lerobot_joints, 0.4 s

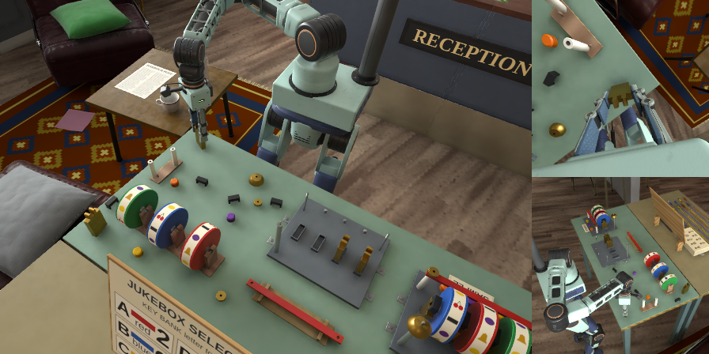R joints 114 84 84 130 -89 82 47, 262 -277 64, 1 0 -100, -52 -86 -1, 45. Torso joints 424. Base. Camera 941 279 855, -59 -27 -76, -46 88 5
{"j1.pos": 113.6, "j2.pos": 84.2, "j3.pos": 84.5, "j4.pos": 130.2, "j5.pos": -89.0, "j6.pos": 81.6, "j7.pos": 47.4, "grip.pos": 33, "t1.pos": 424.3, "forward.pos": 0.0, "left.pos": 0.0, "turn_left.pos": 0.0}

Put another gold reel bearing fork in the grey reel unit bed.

{"j1.pos": 113.8, "j2.pos": 82.9, "j3.pos": 86.9, "j4.pos": 130.5, "j5.pos": -86.5, "j6.pos": 82.7, "j7.pos": 47.7, "grip.pos": 26, "t1.pos": 425.8, "forward.pos": 0.1, "left.pos": 0.1, "turn_left.pos": 0.0}
